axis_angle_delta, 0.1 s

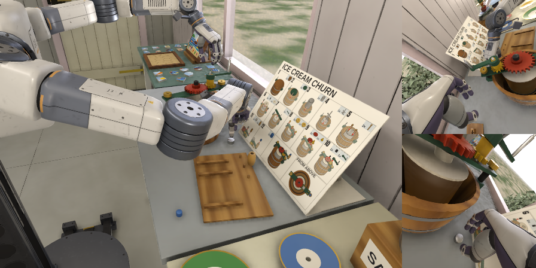R 668 -112 828, 0 0 -100, 64 77 0, 32, tips 15 23 124, 24 71 125, 6 70 125, -10 40 66, -22 39 60. L 711 143 1011, 0 0 -100, -49 87 0, 34, tips 15 -22 124, 24 -71 125, 6 -71 126, -10 -40 66, -22 -39 59. Base. Camera 168 -797 1341, 40 74 -53, 88 -48 0

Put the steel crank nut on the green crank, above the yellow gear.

right position: 0.0 0.4 -1.1; rotation: 0.00 0.00 -1.00 1.5; gripper: 3.2; thumb: 0.0 0.0 0.0; index: 0.0 0.0 -0.1; middle: 0.0 0.0 0.0; ring: 0.0 0.0 0.0; little: 0.0 0.0 0.0
left position: 0.0 -0.1 0.0; gripper: 3.4; thumb: 0.0 0.0 0.0; index: 0.0 0.0 0.0; middle: 0.0 0.0 0.0; ring: 0.0 0.0 0.0; little: 0.0 0.0 -0.1
base: 0.0 0.0 0.0
